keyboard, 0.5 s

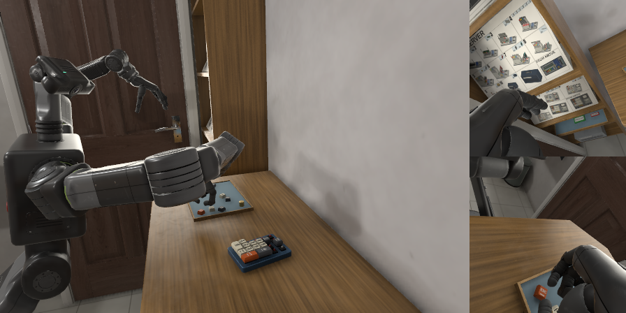R -122 406 830, 1 100 -1, -82 1 57, 8, tips 17 30 107, 18 64 108, 6 44 74, -10 40 66, -21 39 59. L -354 141 1216, 0 100 0, -87 0 -49, 96, tips 15 12 123, 21 -106 124, 4 -106 125, -13 -107 122, -28 -104 102. Base. Camera 451, -1 29 96, 100 5 0

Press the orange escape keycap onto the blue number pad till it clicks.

R> a8 f19 w13 q2
